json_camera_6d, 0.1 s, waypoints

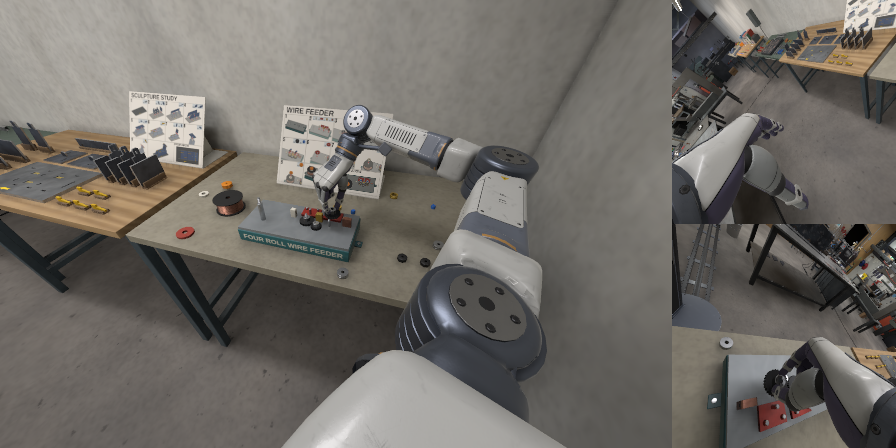R -10 -45 657, 0 78 63, -77 40 -49, 6, tips 15 33 124, 16 62 126, 7 45 63, -10 42 56, -22 42 51. L -591 21 -130, 0 77 64, 81 37 -45, 96, tips 15 12 123, 21 -106 124, 4 -106 125, -13 -107 122, -28 -104 102. Base. Head -55 40. Camera 508, 0 -77 -64
{"right": {"position": [-0.010, -0.045, 0.657], "rotation": [0.633, 0.489, -0.600, -0.774, 0.399, -0.492], "gripper": 0.006, "thumb": [0.015, 0.033, 0.124], "index": [0.016, 0.062, 0.126], "middle": [0.007, 0.045, 0.063], "ring": [-0.010, 0.042, 0.056], "little": [-0.022, 0.042, 0.051]}, "left": {"position": [-0.591, 0.021, -0.130], "rotation": [0.580, -0.519, 0.628, 0.814, 0.370, -0.447], "gripper": 0.096, "thumb": [0.015, 0.012, 0.123], "index": [0.021, -0.106, 0.124], "middle": [0.004, -0.106, 0.125], "ring": [-0.013, -0.107, 0.122], "little": [-0.028, -0.104, 0.102]}, "base": [0.000, 0.000, 0.000], "head": [-0.951, 0.691]}

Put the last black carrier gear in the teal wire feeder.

{"right": {"position": [-0.020, -0.043, 0.670], "rotation": [0.632, 0.494, -0.597, -0.775, 0.398, -0.491], "gripper": 0.000, "thumb": [0.016, 0.043, 0.121], "index": [0.017, 0.051, 0.122], "middle": [0.007, 0.045, 0.063], "ring": [-0.010, 0.042, 0.056], "little": [-0.022, 0.042, 0.050]}, "left": {"position": [-0.590, 0.022, -0.131], "rotation": [0.580, -0.520, 0.627, 0.814, 0.370, -0.447], "gripper": 0.096, "thumb": [0.015, 0.012, 0.123], "index": [0.021, -0.106, 0.124], "middle": [0.004, -0.106, 0.125], "ring": [-0.013, -0.107, 0.122], "little": [-0.028, -0.104, 0.102]}, "base": [0.000, 0.000, 0.000], "head": [-0.938, 0.681]}
